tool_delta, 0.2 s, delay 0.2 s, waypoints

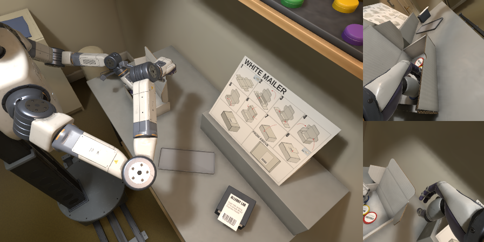R -69 700 711, 13 95 27, 41 -30 86, 21, tips 15 29 124, 24 65 125, 6 65 125, -10 40 66, -21 39 60. L -247 978 833, 11 99 -8, -81 14 57, 3, tips 15 -38 124, 24 -56 126, 7 -56 125, -10 -40 66, -21 -39 59. Base. Camera 997, 0 82 57, 100 0 0

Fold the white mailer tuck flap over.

R548533493490486532499t500500500r500500499l500500501 L500502512500501500507t498508502i500500500m500501500l501500500 B500500500
